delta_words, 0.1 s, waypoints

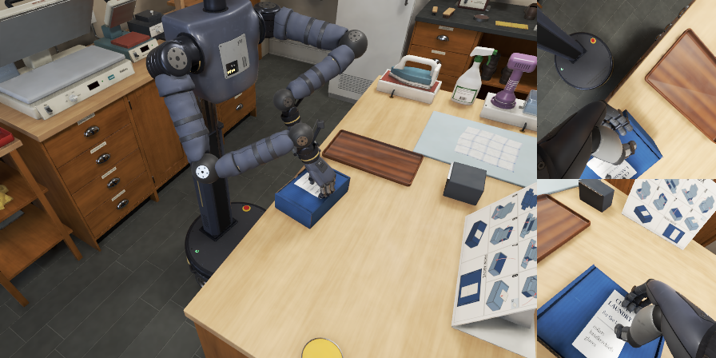R 157 829 869, -12 96 25, 82 24 -52, 31, tips 15 23 125, 21 70 125, 4 69 125, -12 71 122, -27 72 109. L 159 799 1016, 70 50 -51, 29 -85 -44, 17, tips 15 -31 124, 21 -63 126, 4 -63 125, -13 -63 122, -27 -65 109. Base. Camera 1799, -1 68 74, 100 1 0

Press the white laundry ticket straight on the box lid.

R down 3 tipaway 0 open 4t500500500i500499500m500509502r500501501l500500500 L right 57 up 12 away 55 tipaway 0 open 1t500501500i500499500m500500500r500500500l500500500
